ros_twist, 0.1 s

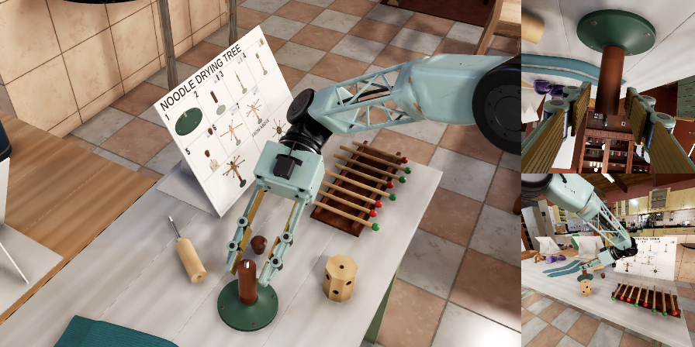R 962 -81 102, -10 90 -42, -99 -11 0, 52. Camera 653 400 856, 38 -63 -67, -86 -51 0

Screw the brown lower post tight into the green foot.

twist: {linear: {x: 0.003, y: 0.009, z: 0.003}, angular: {x: -0.37, y: -0.05, z: 0.00}}
gripper: {position: 0.052}
